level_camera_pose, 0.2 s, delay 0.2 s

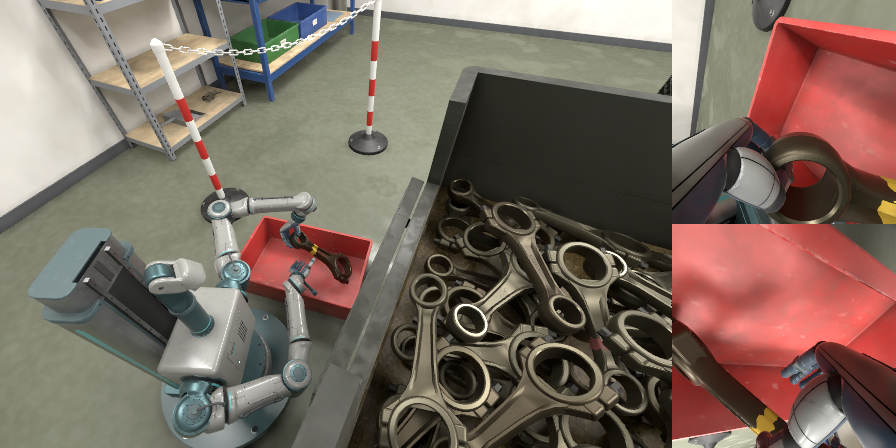R -149 1171 763, 44 9 90, -53 83 18, 70, tips 15 6 122, 21 90 123, 4 91 122, -13 91 119, -28 91 104. L -219 1106 824, 11 81 -57, 91 -31 -27, 0, tips 22 -53 112, 21 -61 121, 4 -50 124, -12 -47 117, -27 -50 106. Camera 1357, -2 76 65, 100 2 0
R463793441544509590447583518070t500500500i500500500m500500500r500500500l500500500 L445776456511581443591469473000t500500500i500500500m500500500r500500500l500500500

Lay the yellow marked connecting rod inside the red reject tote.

R464792440545508589446582519070t500499500m500501500 L444776456511582445590468471000t499486491i499516494m502516491r501500501
